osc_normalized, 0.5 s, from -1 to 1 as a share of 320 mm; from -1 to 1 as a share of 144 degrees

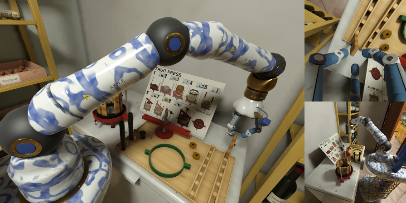R 540 -373 165, 0 1 -100, 1 100 1, 32, tips 0 -24 147, 20 12 147, -21 12 146. Base. Camera 9 -330 514, 72 48 -50, 58 -81 5

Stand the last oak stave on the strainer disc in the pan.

[-0.002, 0.006, -0.045, 0.000, 0.000, 0.007, 0.60, 0.000, 0.007, -0.001, -0.009, -0.006, 0.000, 0.005, -0.002, -0.001, 0.000, 0.000, 0.000]
